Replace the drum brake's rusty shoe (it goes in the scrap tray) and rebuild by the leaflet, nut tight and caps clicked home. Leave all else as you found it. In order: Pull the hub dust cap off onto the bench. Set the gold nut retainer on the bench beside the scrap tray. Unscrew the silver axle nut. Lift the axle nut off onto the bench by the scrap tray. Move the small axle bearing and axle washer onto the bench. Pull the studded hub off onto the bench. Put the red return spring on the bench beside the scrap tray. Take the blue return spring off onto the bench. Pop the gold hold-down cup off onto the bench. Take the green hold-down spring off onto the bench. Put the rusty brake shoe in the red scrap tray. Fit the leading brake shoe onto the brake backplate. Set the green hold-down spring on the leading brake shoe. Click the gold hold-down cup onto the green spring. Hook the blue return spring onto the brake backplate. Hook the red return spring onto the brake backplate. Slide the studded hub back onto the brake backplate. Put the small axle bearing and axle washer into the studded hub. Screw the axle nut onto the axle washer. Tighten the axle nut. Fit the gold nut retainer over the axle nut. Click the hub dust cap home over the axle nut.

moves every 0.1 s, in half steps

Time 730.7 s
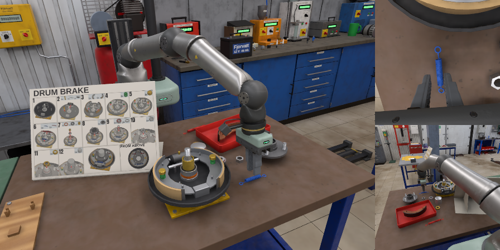C526 R545615396505599488463512592020e489529472

R499508502
R499516502
R500526500
R500530500
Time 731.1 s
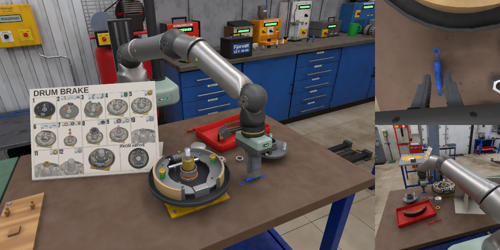C526 R544618397505599489463512592020e489531471

R500522500
R500510500
hold
hold
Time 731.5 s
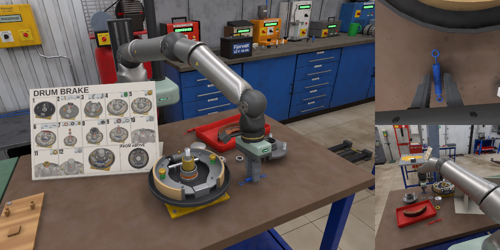C526 R544621397505599488463512592020e490533471

R500500500500500500480
hold
hold
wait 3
R500490500
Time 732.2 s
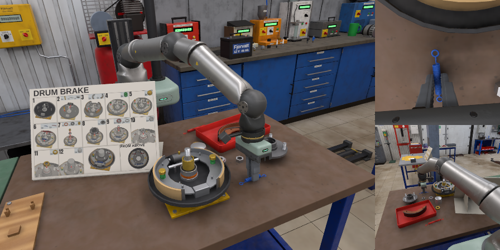C526 R544621397505599488463512592011e490533471

R500476500
R496454499
R489438494
R473426486
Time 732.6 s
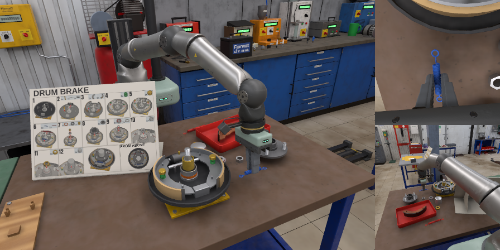C526 R543612396505599488463513592011e488527472

R456424479
R438432471
R426446464
R420464457
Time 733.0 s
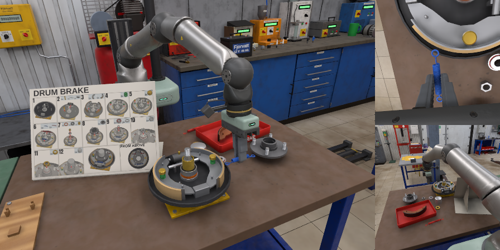C526 R531597390505599488463513592011e481516470

R416476456
R414490457
R415502458
R425512461500502500500
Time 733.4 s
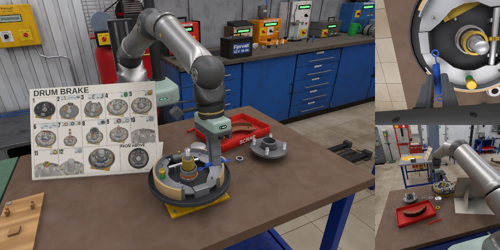C526 R512594380505599489463512592011e471514466

R441520469
R462522482
R480520490
R493512497
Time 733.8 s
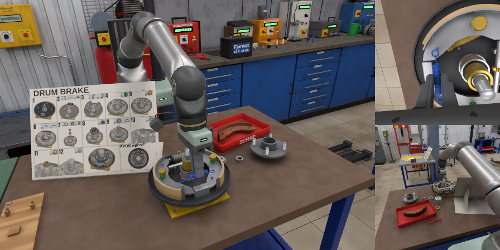C526 R502599375505599489463512592011e467516463

hold
hold
hold
R500504500
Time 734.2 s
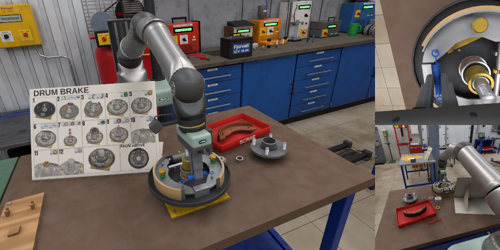C526 R502599375505599488463512592011e467516463

R500510500499500502500
R500516500
R502518501
R500516500
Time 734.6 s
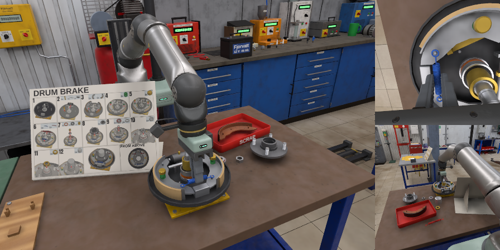C526 R502603375504599488463512592011e467518462

R500512500
hold
hold
hold
R500500500500500500510
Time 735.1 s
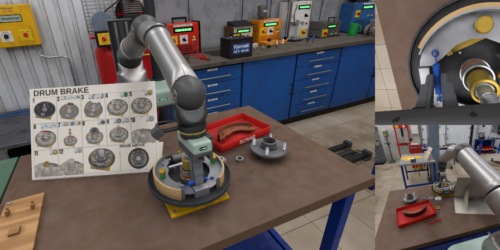C526 R502604375504599488463512592011e467518462

R500500500500500500507
hold
hold
R500494500
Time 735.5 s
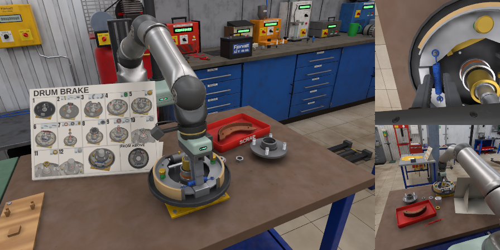C526 R502604375504599488463512592018e467518462

R501482498
R501462503
R499442508502498501500
R498426523504496501506
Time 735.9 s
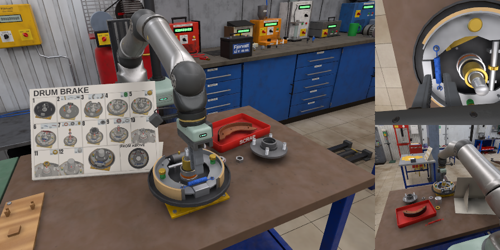C526 R502594377504599489462512592018e467514464

R497420542504496501500e486428531
R497428565
R496446586502498501500
R495470599504496501500
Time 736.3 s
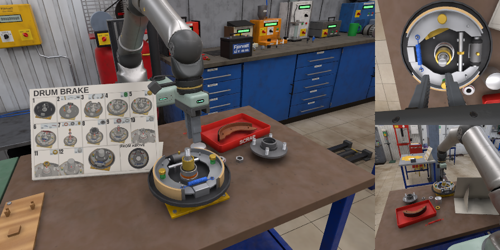C526 R501580393504599491460510591024e464495474

R493488604504496501500
R493502604504496501500
R493512604504496501500
R494520602504498501500
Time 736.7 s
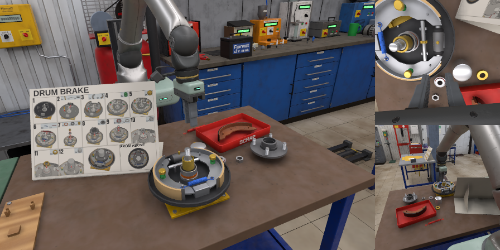C526 R500581416503600493457508590024e461480488

R494526602504498501500
R494530602504496501500
R493534600504496501500
R493538598504496501500
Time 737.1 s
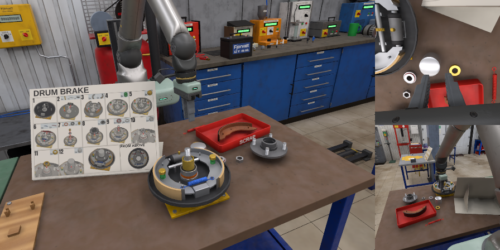C526 R498588438502600495455506589024e460472499

R494542596504496501500
R495546594504498501500
R495548594503498503500
R494552592503496503500e510498512
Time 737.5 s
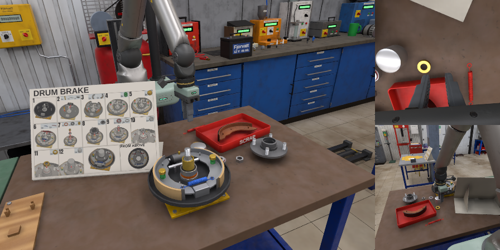C526 R497599459501600497453503588024e462469505

R494554590504496501500
R494556579
R497554565502498501500
R498546546504496501500
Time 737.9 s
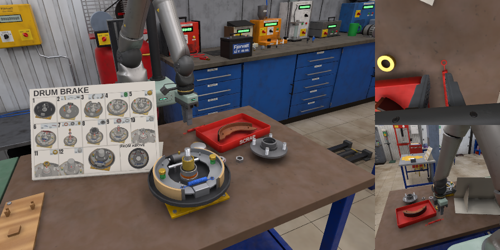C526 R496611476500600499451501587024e467471506

R498534527504496501500
R498522512
hold
hold
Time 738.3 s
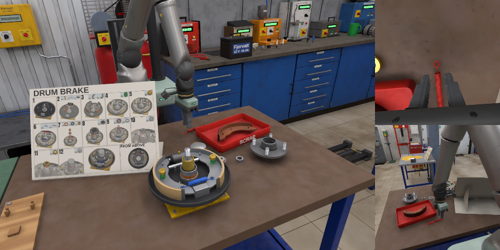C526 R496615478500600500450500586024e470473504

hold
R502508501
R502518501500498500500
R502526501
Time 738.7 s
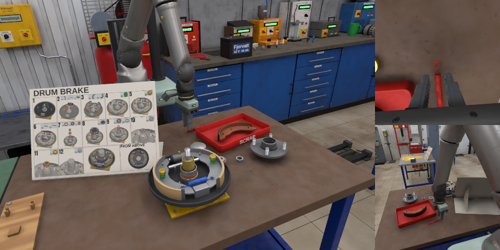C526 R496617478500600500449500586024e471475503

R500528500
R500520500
R500510500
hold
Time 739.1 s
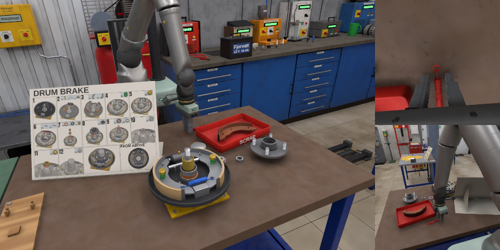C526 R496621478500600500449500586024e474478500

hold
R500500500500500500476
hold
hold
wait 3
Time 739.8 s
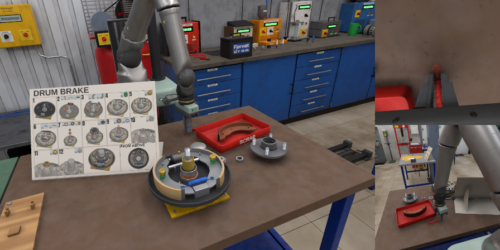C526 R496621478500600500449500586011e474478500

R500488500
R501474498
R503456491500502500500
R508444479502504501500
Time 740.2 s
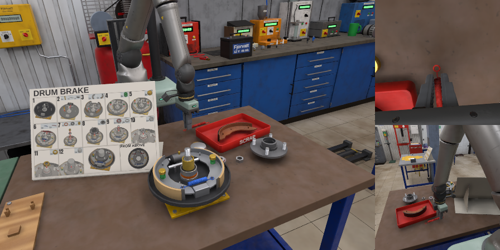C526 R496616477500600500449500586011e470474503

R514436458502504501500
R519436439500504500500
R518444423500504500500
R515454414500504500500
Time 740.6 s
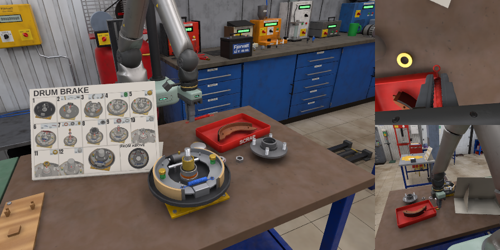C526 R500602465500600500452500588011e465471505

R510464405500504500500
R504472403500504500500e491518460
R496480402500504500500
R490484402498504499500
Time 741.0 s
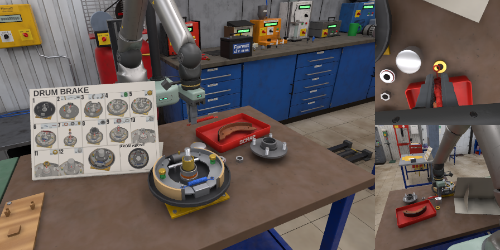C526 R501595443499600501455499589011e463475497

R485488403498504499500
R479492402500504500500
R470498403500504500500
R464502408498504499500
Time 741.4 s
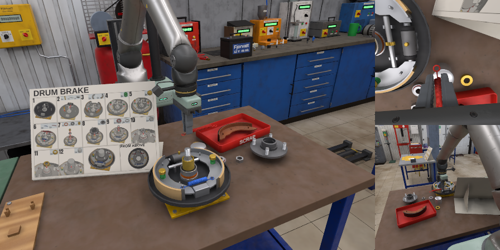C526 R496593422499600501458499591011e462482486

R458506412498504499500
R454510417500504500500
R456514430500504500500
R461516445498504499500
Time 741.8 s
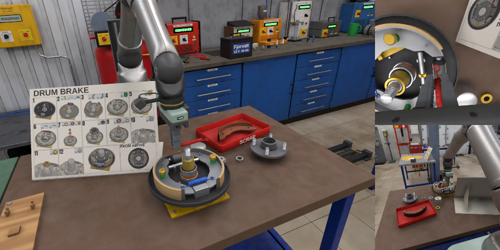C526 R486595404499600501460499592011e459490476

R470518465498504499500
R482516480
R492508493500502500500
R498502499
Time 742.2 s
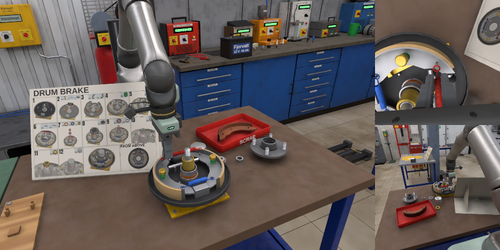C526 R482598398500600500462500593011e457494472

hold
hold
R500504500
R500510500
R500514500498500499500
